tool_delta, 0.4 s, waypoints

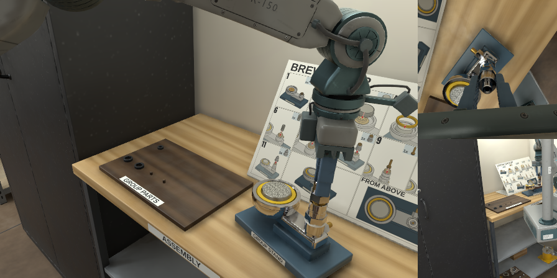R 180 306 449, -1 100 -1, -22 -1 -98, 25. Camera 468, 0 45 89, 100 0 0

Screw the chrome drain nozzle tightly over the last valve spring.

R500500504500500513490
